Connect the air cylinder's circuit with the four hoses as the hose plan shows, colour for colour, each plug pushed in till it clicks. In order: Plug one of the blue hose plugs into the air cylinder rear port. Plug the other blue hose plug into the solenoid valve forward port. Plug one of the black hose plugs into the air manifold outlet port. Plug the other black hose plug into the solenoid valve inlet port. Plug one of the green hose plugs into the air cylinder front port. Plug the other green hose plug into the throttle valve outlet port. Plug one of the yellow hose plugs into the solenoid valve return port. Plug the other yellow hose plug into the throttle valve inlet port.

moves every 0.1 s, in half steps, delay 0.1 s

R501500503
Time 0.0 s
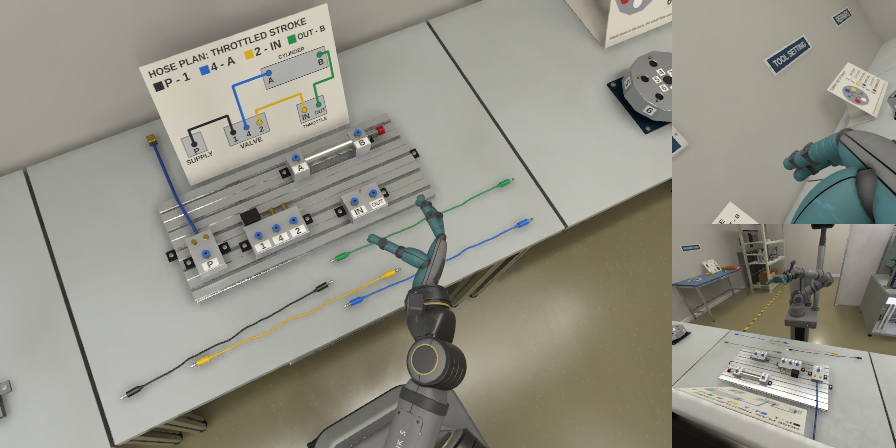C568 R529692331436511576577503564081t513490603i518589604m503590605e517713207

R501494503
R501480503e500482500
R501462503e500464500
R501450503e500450500
R501452503e501448498
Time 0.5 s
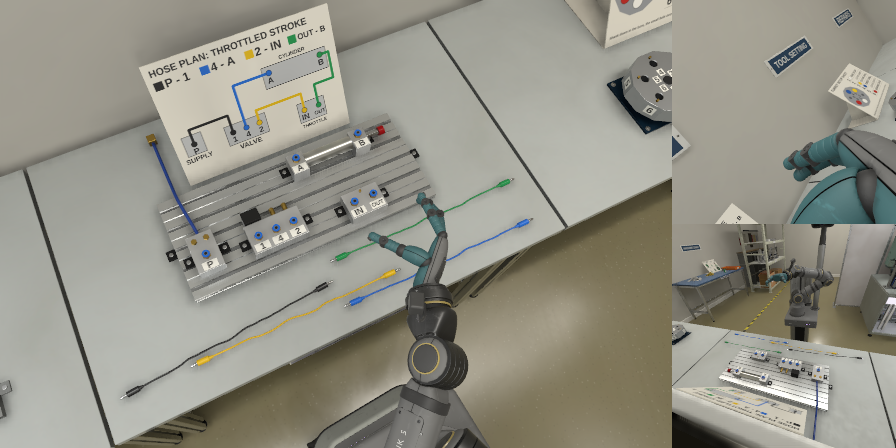C568 R529688331436511576577503564081t513490603i518589604m503590605e517710207

R501462503e501458498
hold
hold
hold
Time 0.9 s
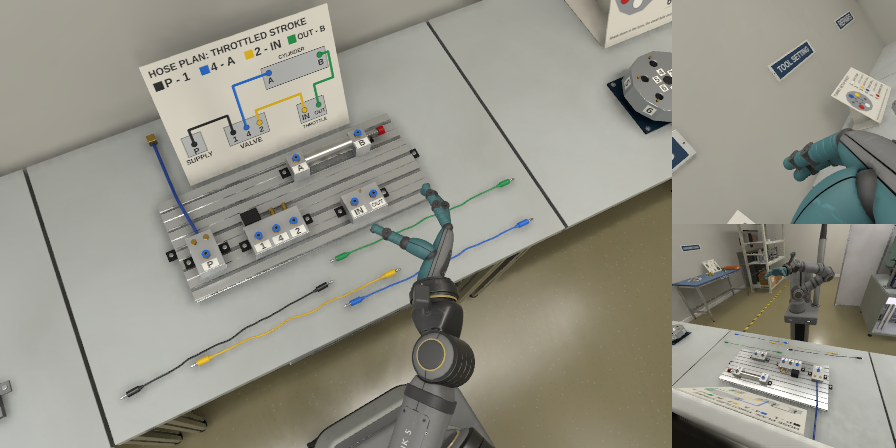C568 R529681331436511576577503564081t513490603i518589604m503590605e517703207

hold
B501495494
B502485483
B503479477
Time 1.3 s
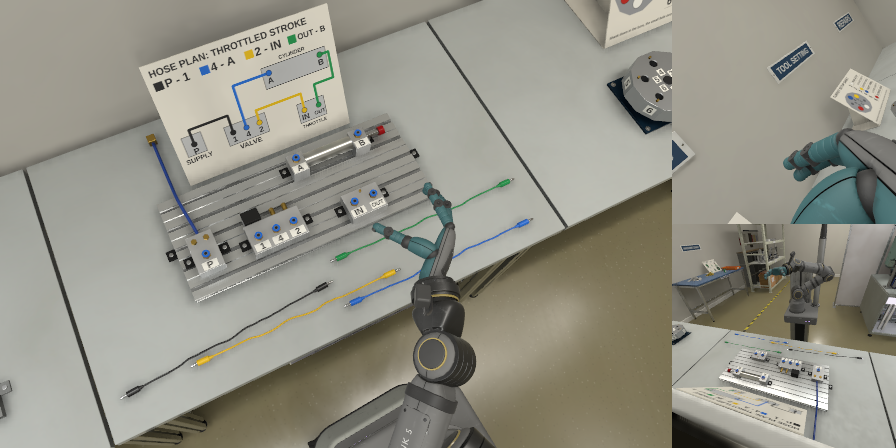C568 R531681331437511577578503563081t513490603i518589604m503590605e517703208

B503483481
hold
hold
hold
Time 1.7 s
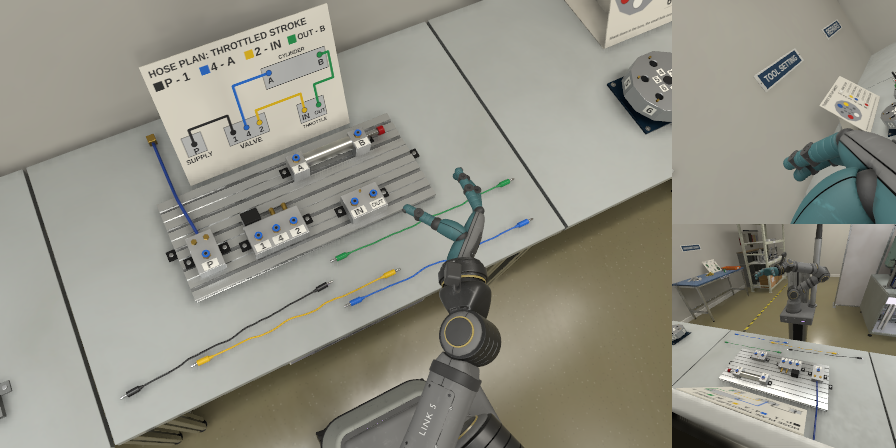C568 R541681337440511579580503560081t513490603i518589604m503590605e522703214

hold
hold
hold
Ri498500500m500490501
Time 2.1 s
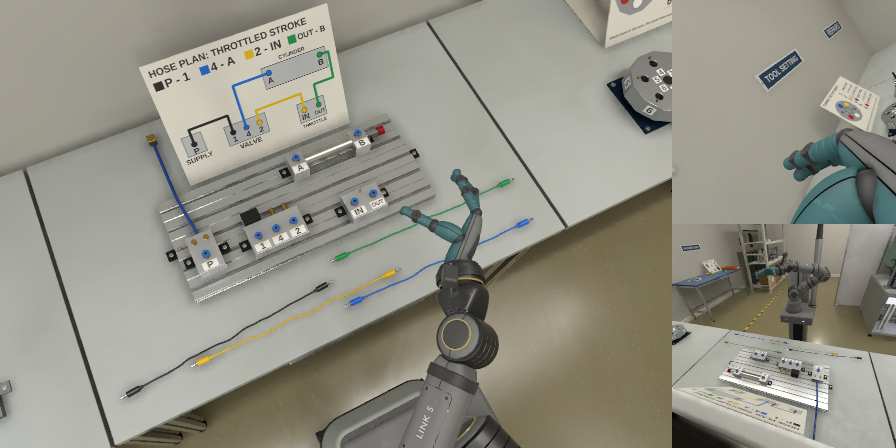C568 R540681337440511580580503560081t513490603i518589604m503590605e521703214

Ri497500500m500463490
Ri496500500m501450470
Ri497500500m502462462
Ri498500500m502482470
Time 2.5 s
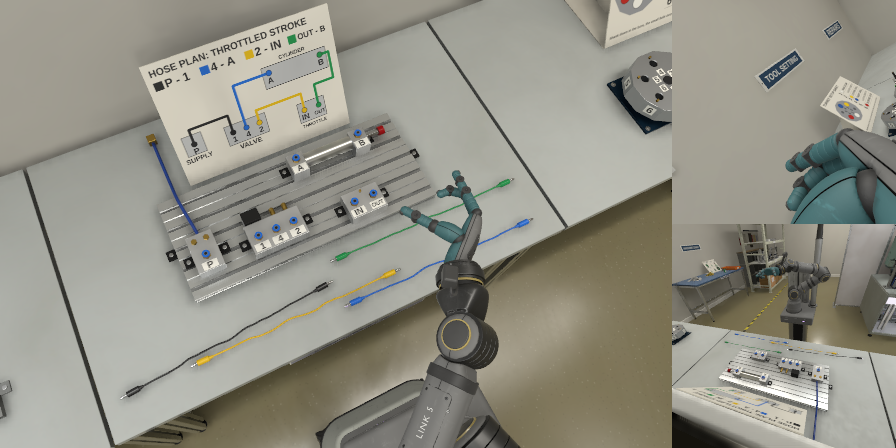C568 R540681337440511580580503560065t513490603i514589604m504546588e521703214

hold
Rm500498494
Rm500500495
R501502504498500508500t500505501i500495501
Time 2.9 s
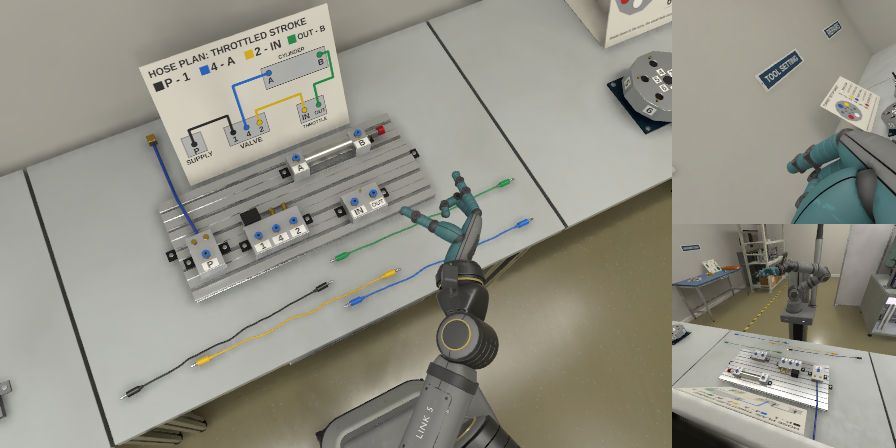C568 R540681337440511579580503560061t513489603i513589604m505537565e521703214

R497508510496500522500t500509500i499490499m500500498
R496514515494500536500t500511496i500489495
R495520517492500543500t500513489i500488488
R497520518491502545500t500512487i500489488
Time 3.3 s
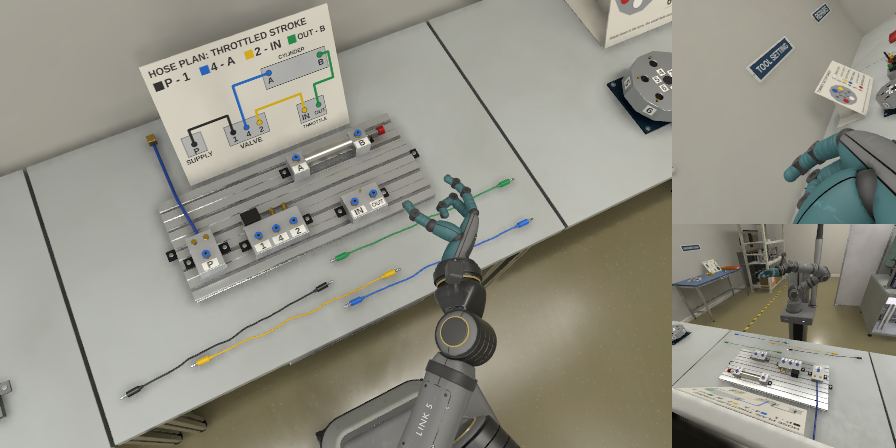C568 R539683338439505579579515559044t513500602i513577602m505537562e522702215

R497522518489502545500t500511490i500490492e499492510
R497522518489502545500t501511495i501490497e499492510
R497522518489502545500t501510498e499492510
R497522518489504545500t501505500i501495500
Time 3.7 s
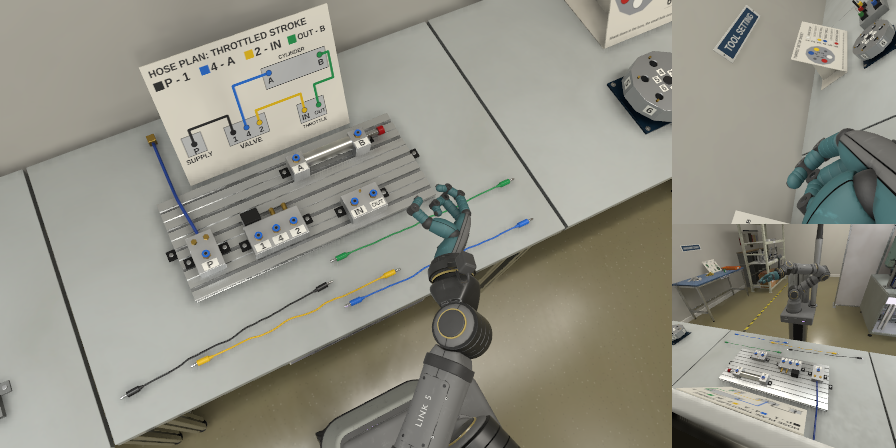C568 R539686341440493580572540557023t514514591i513563592m505537562e522700216

R499524518489504545500t500502500i501496500
R499524516489504545500i500497500
R499526516487504544500
R499528516487506544500t500503500
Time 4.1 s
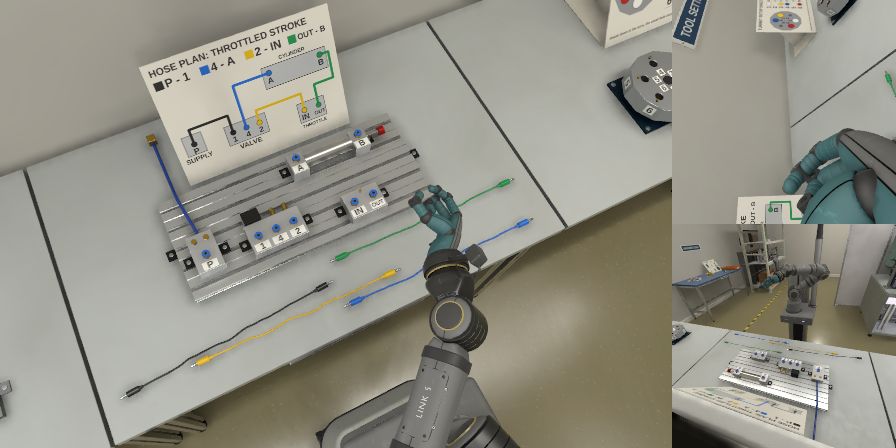C568 R538690344446482582559561552017t514518591i514558592m505537562e523698217

R499528518487506544500t500503499i501496499e503488511
R499530518487508544500t500501500i500499500e503488511
R499530516485508544500t500502499i500498499e503488511
R499530516485508544500t500501500i499502500e505486510
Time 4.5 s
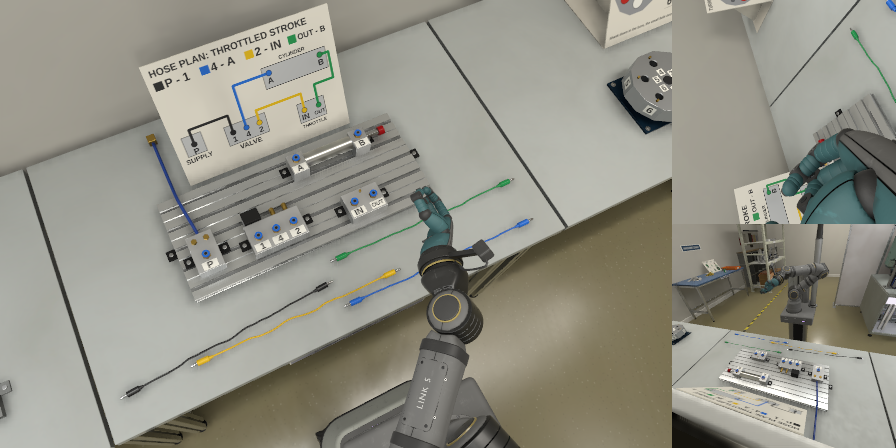C568 R538695346455475586542579545014t514520590i514556591m505537562e524696219

R500532515485508544500e507484512
R500532515485508544500e509484513
R500534515485508544500e509484513
R500534515483510543500
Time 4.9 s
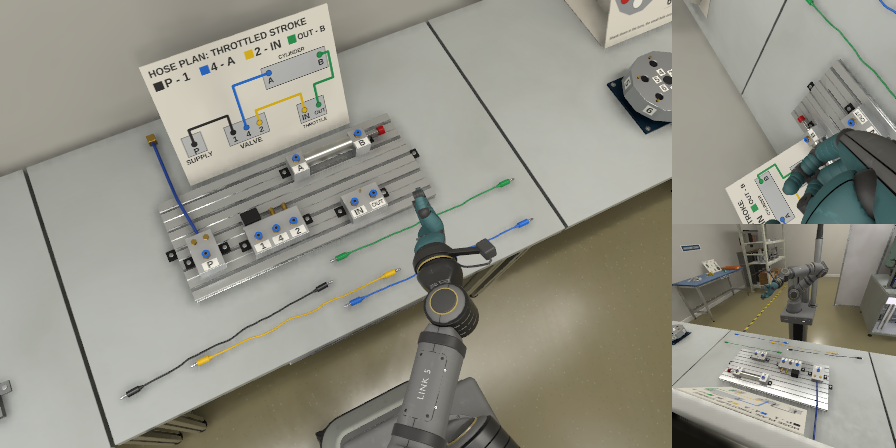C568 R538700349466472590521591536013t514522590i514558591m505537562e525693221

R498536514483510543500
R498536514484510541500
R499538512484510541500
R499538512484512541500
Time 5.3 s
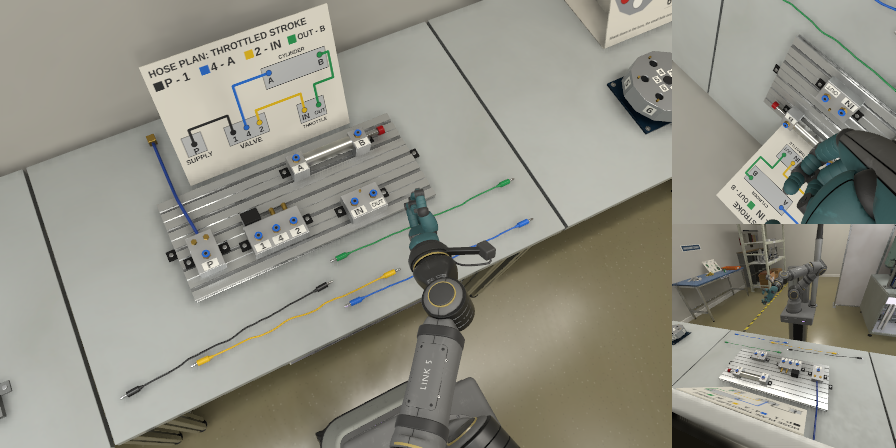C568 R538706351479474594499596527013t514522590i514558591m505537562e527690223

R499540510481512543500e510484515
R499540510482512541500
R499540510482514541500
R499542510482514541500
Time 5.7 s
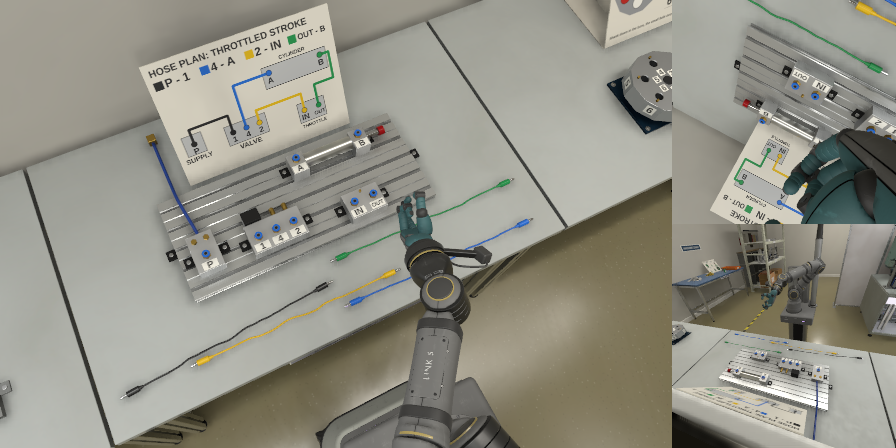C568 R539713353492480598476595518013t514522590i514558591m505537562e529687226

R498542508480514540500
R498542508480514540500
R496542505480514540500e515482521
R496542505480516540500
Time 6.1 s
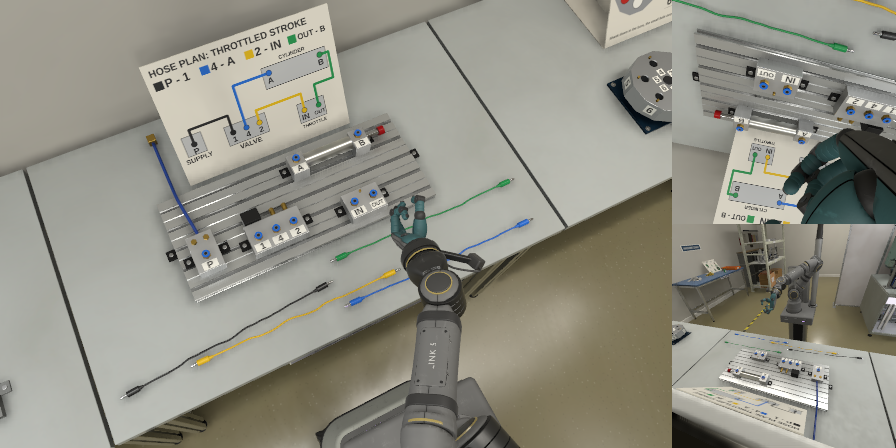C568 R538721354505491599454588511013t514522590i514558591m505537562e532683229

R497542503481516538500
R497544503479516538500
R498544501479516538500
R498544501479518538500
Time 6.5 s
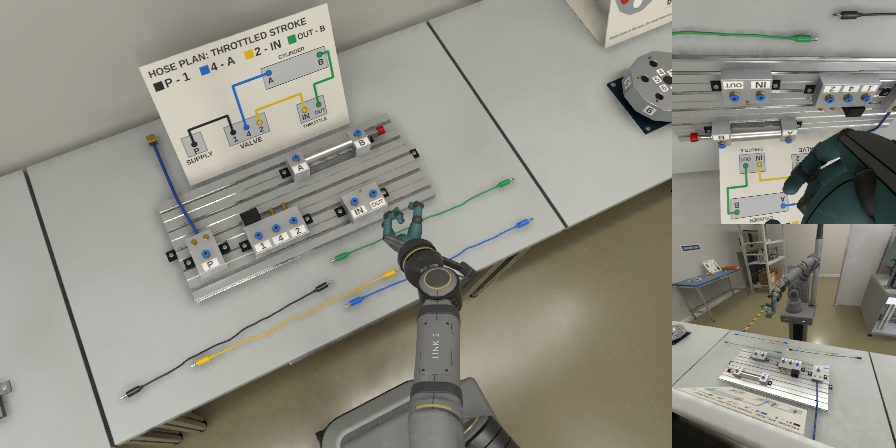C568 R538729354515505599436576506013t514522590i514558591m505537562e536680233

R496544501479518538500e522484525
R494544498479518538500
R494542498479518538500
R495542496477520537500
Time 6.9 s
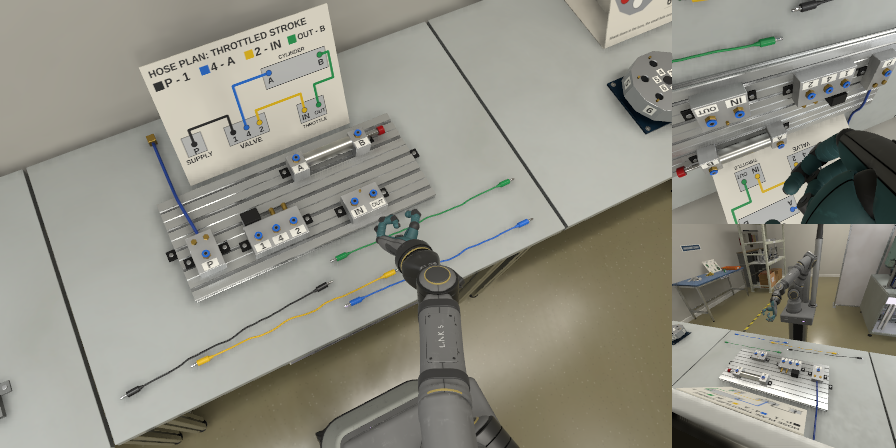C568 R537737353523521595420560506013t514522590i514558591m505537562e540677237

R495544496477520535500
R493544494477520535500
R493544494477520535500e531488530
R494542492475520535500e533488530
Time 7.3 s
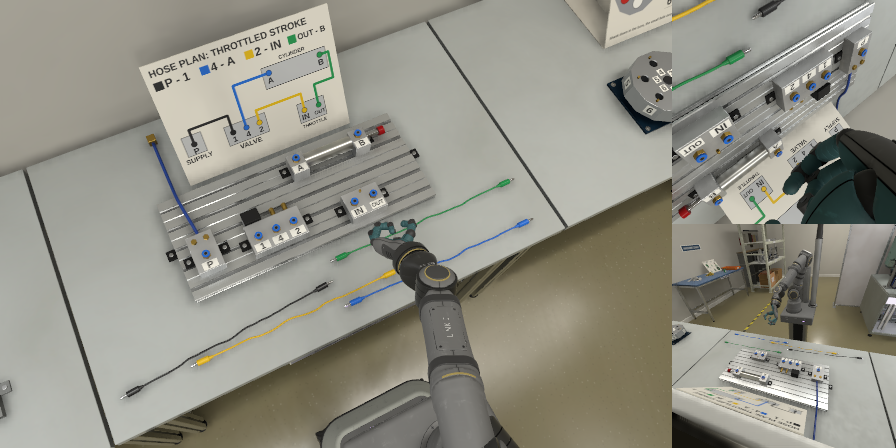C568 R536745352528539588410543509013t514522590i514558591m505537562e546674242

R492540491475520535500
R493540490476522533500
R493540490476522533500
R493540490476522533500
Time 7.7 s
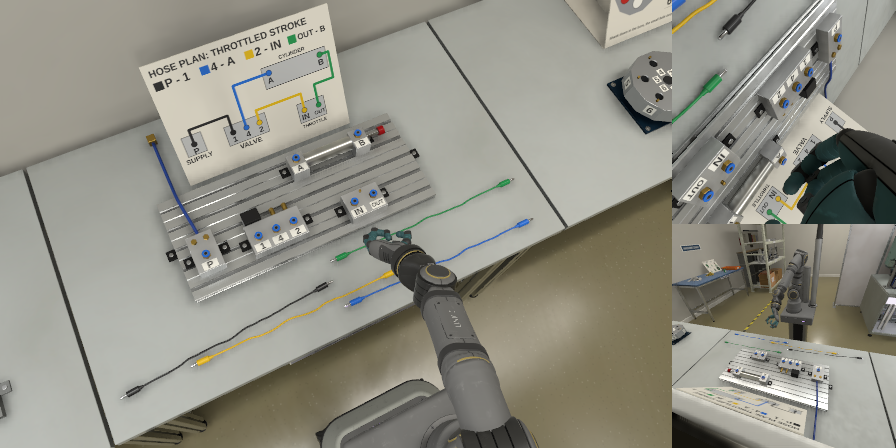C568 R535753350528557577405525516013t514522590i514558591m505537562e551672247

R491540489474522532500
R491540487474524532500
R491538487474524532500
R492538485475524530500
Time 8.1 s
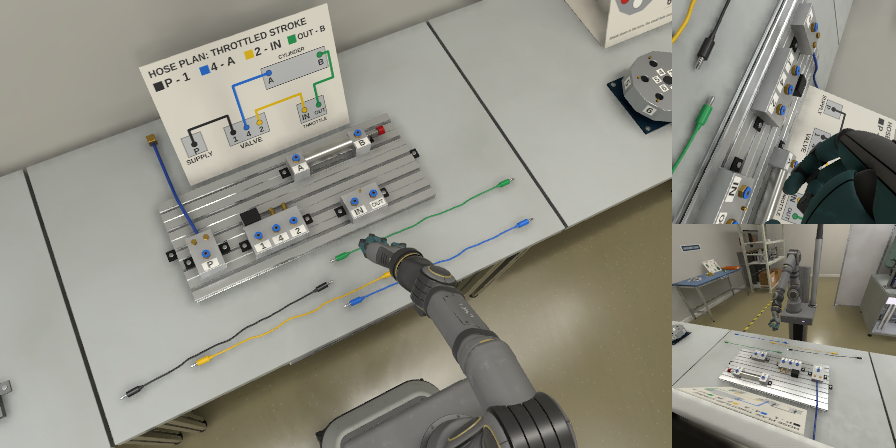C568 R533761347526573564404510527013t514522590i514558591m505537562e560671254

R492536485475524530500
R490536485475524530500
R490536485473524530500
R490536483473524528500
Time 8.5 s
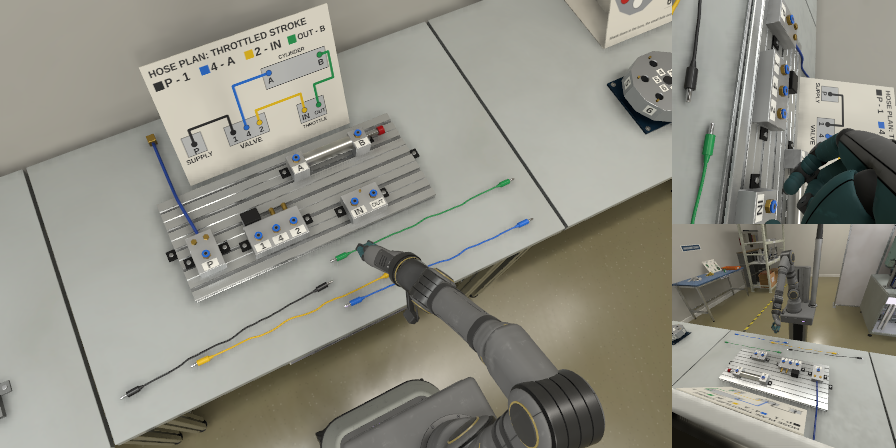C568 R531767344519586548409497541013t514522590i514558591m505537562e569672261

R492534483473526528500
R490532483473526528500
R490532483473526528500
R490532483471526527500
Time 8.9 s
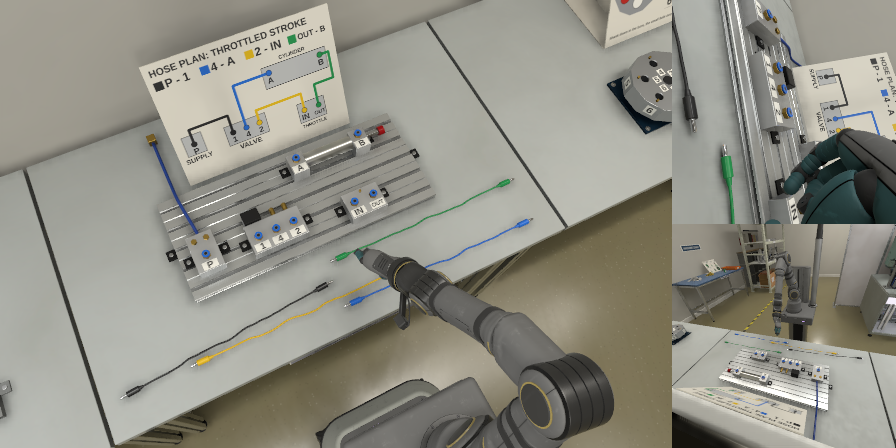C568 R529774340510595531417491555013t514522590i514558591m505537562e574673266

R490530483472526525500
R490530483472528525500
R491530481472528525500
R491528481472528525500
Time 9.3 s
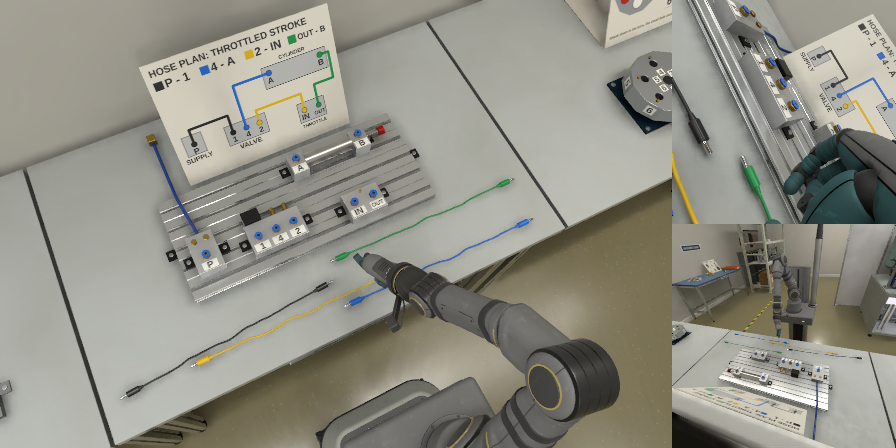C568 R527779336498599514429489570013t514522590i514558591m505537562e578676271

R493528481472528523500
R491528481471528523500
R491528481471528523500
R494530484473526521500
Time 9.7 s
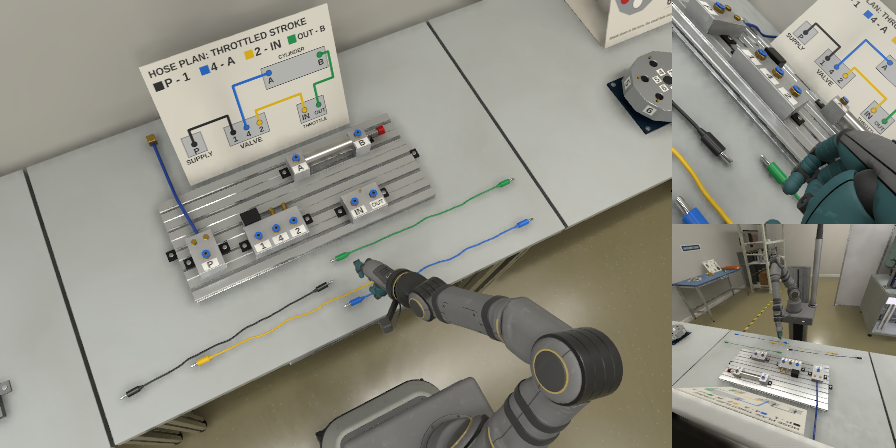C568 R525784332485599498444493583013t514522590i514558591m505537562e581678276

R496532486477522516500
R499534489482516511500
R500532492490510505500
R504526495
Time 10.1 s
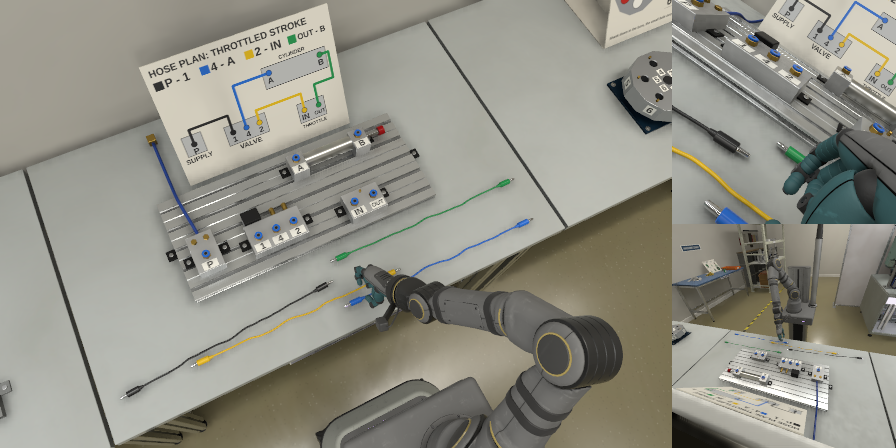C568 R524790329474596488455500589013t514522590i514558591m505537562e584682281

R503516497
hold
hold
hold
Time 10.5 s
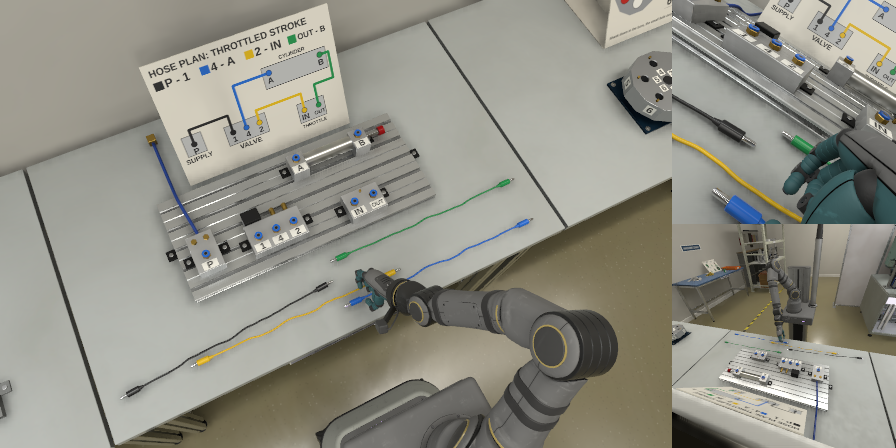C568 R525793329474596487456500590013t514522590i514558591m505537562e584684284

R499500502
R498502501
R493506502
R491510502
R491512502
R492510500
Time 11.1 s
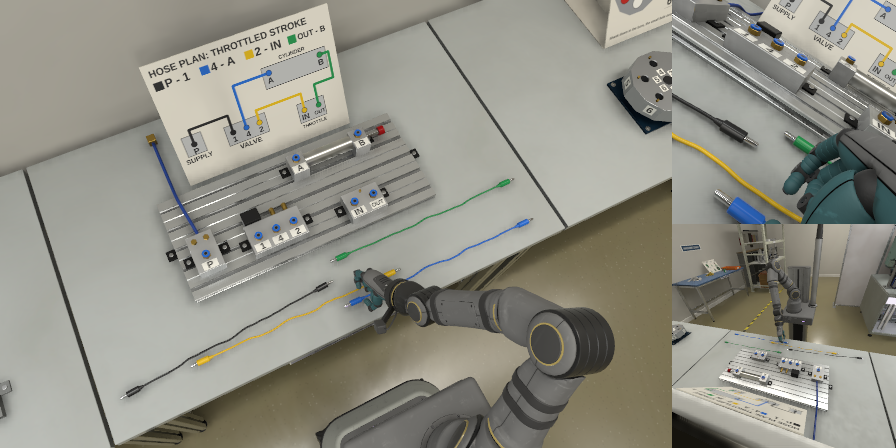C568 R524794329474596487456500590013t514522590i514558591m505537562e583684285

R492510500
R492510500
R494512500
R496512501
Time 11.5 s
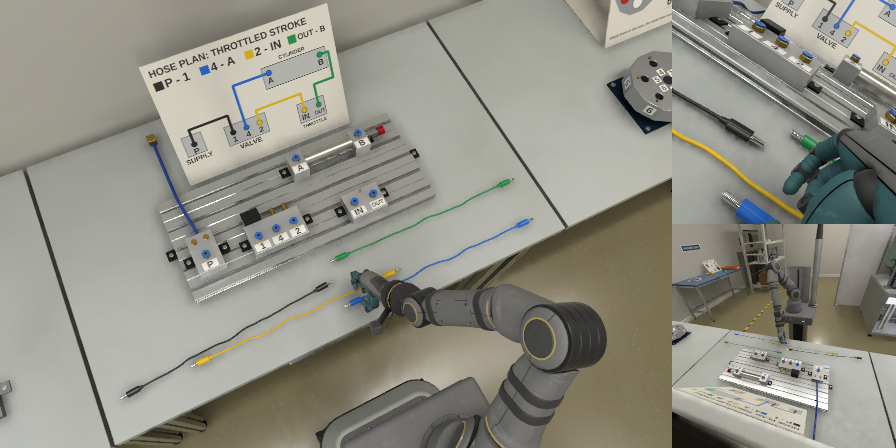C568 R522796329474596487456500590013t514522590i514558591m505537562e581685287

R496512499
R494512498
R494512498
R494514498499500502500
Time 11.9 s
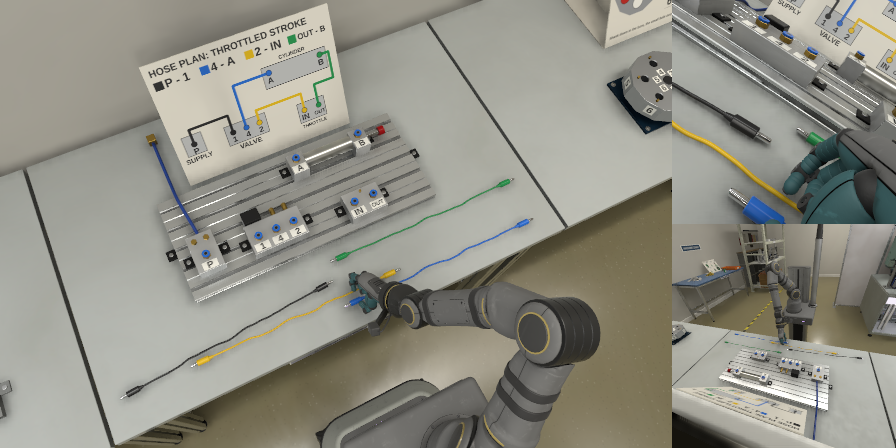C568 R521798328474596487456500590013t514522590i514558591m505537562e580686289

R496514499
R498514499
R498514499
R500498500i500500501
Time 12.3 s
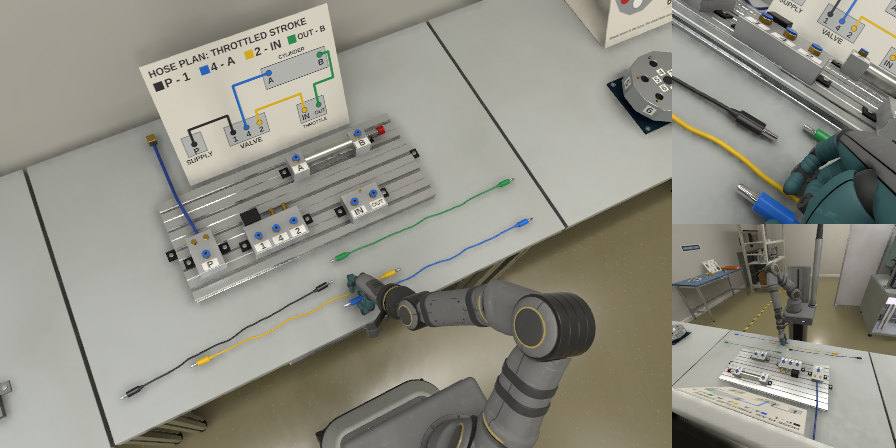C568 R521800328473595487457500590013t514522590i514558590m505537562e580688291

hold
Ri499501502
hold
Ri499501501
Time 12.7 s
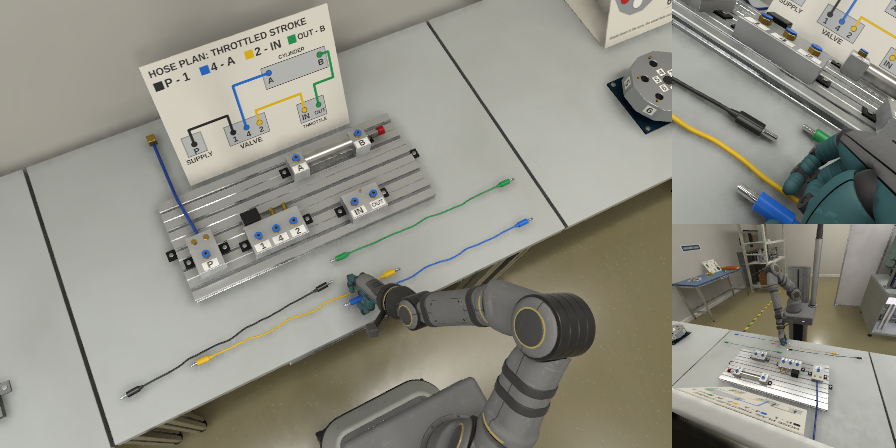C568 R521800328473595487457500590013t514521590i514557591m505537562e580688291

Ri500501501
hold
R500502500t501505500i501495501
hold
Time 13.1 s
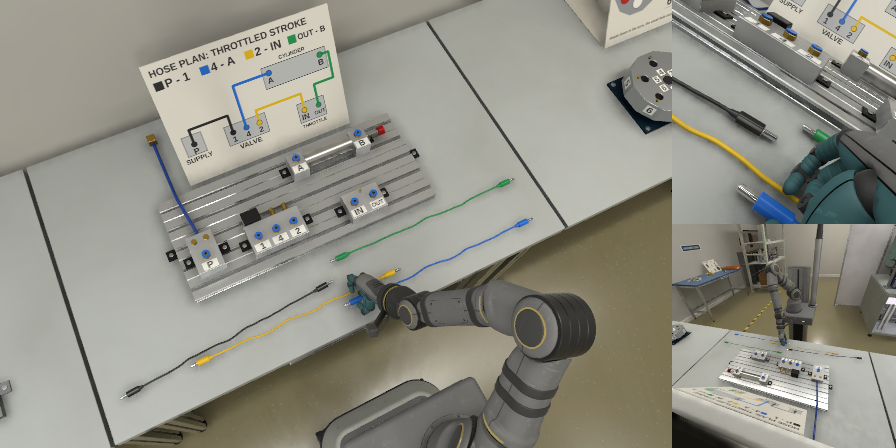C568 R521800328473595487456500590013t514521590i514558591m505537562e580688291

hold
Ri500495500
Ri500495500
Rt500501500i500495500
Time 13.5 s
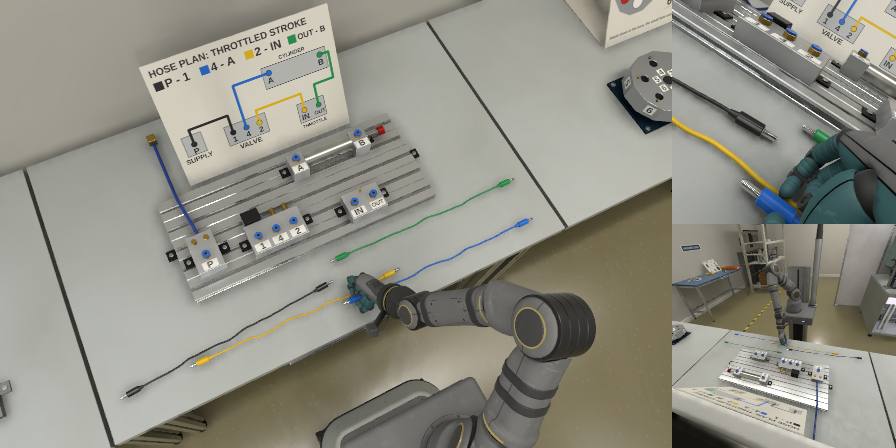C568 R521800328473595487456500590006t515526590i515553592m505537562e580688291

Rt500502500i501495500
Rt500501499i501497499
Rt501513494i502488493m500500498
Rt503522486i504480485m500500497
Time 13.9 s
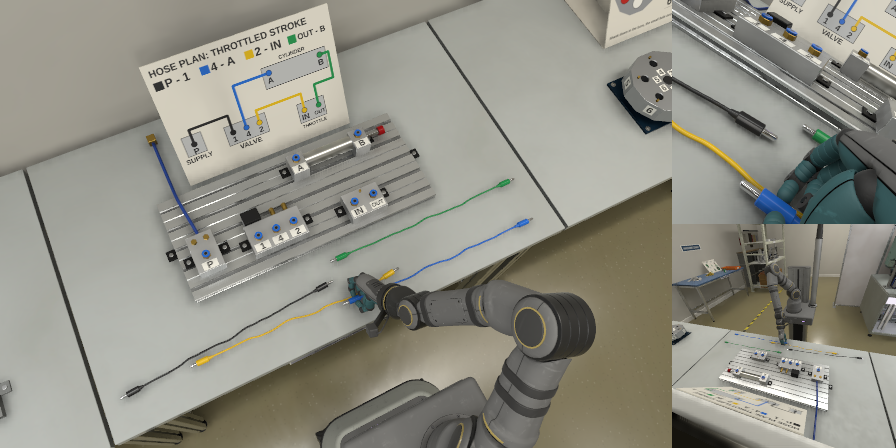C568 R521800328473595487456500590003t515527591i516548592m505537562e580688291

R498502499t504525483i504478482
Rm500500497
Rt504525483i504477481m500500497
Ri505477481
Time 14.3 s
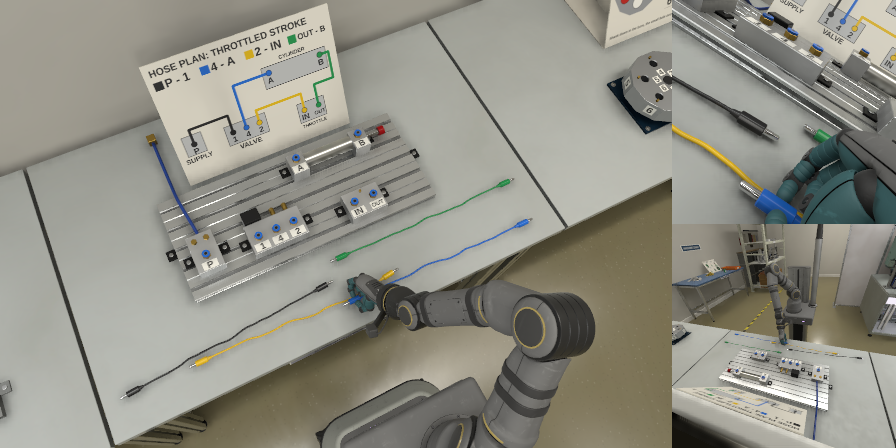C568 R520800328473595487456500590001t515528590i516547591m505537559e580688291

Rt504525482m500500497
hold
hold
R494478498t503524483i505477482m500500498
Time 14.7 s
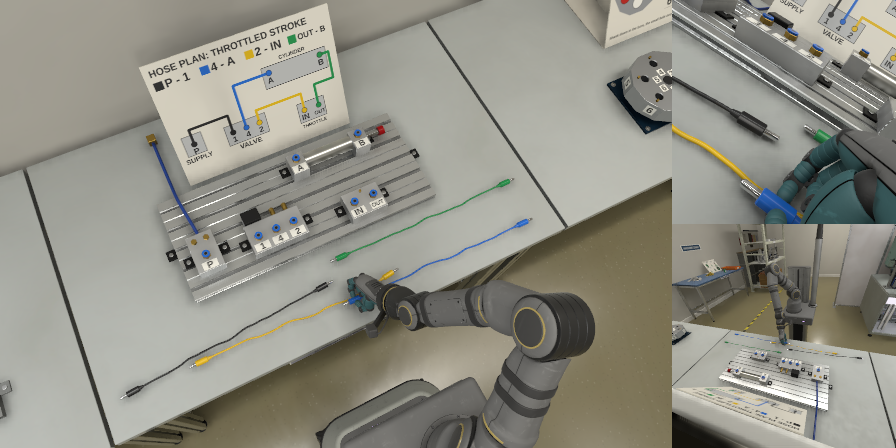C568 R520800328473595487456500590001t515529590i516548592m505537556e580688291

R485456494t503522485i505478484
R458436480t503520488i504480486m500501498
R430434467t502517490i503483488
R405446454502500499500i503484489
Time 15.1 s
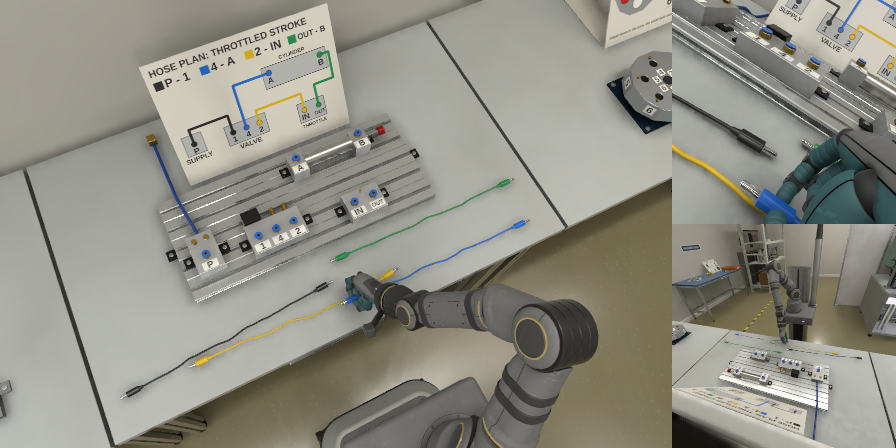C568 R518794327473596487457500590001t514528591i515547593m505537554e577683286

R390462447506496495500i503483488
R383476445515492490500e397480452
R385484446523486484500i503483488e403492460
R401482467529484477500e419498464
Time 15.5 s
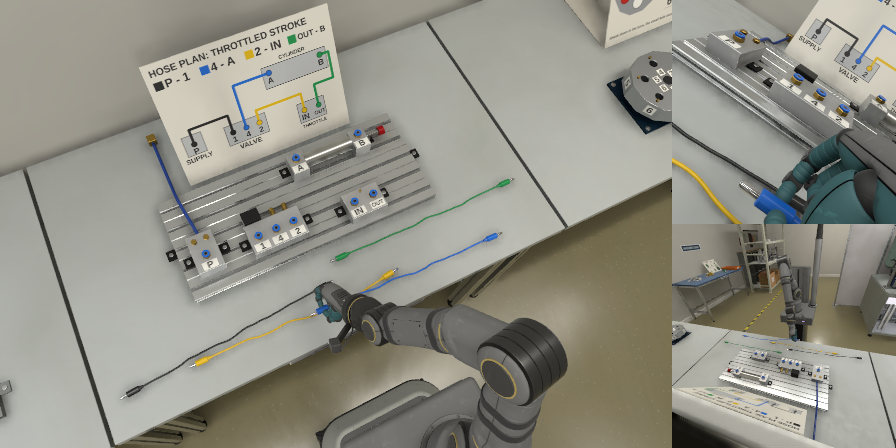C568 R500786318476597490455498589002t514528591i516547593m505538553e561677276

R422476496533482474500
R444470528532482474500
R459468548534482475500
R471470564534480475500
